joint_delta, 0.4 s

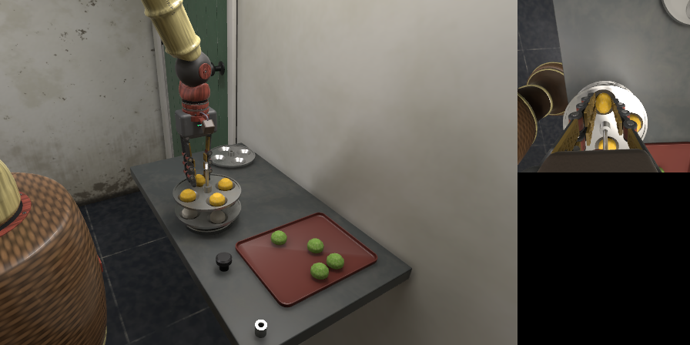R joints -8 12 39 101 0 27 -72, 503 67 871, -1 0 -100, 98 -17 -1, 30. Torso joints 244. Base. Camera 87 -620 1323, 59 64 -49, 75 -66 4

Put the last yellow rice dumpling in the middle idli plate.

R500500500500500500500514 B500500500
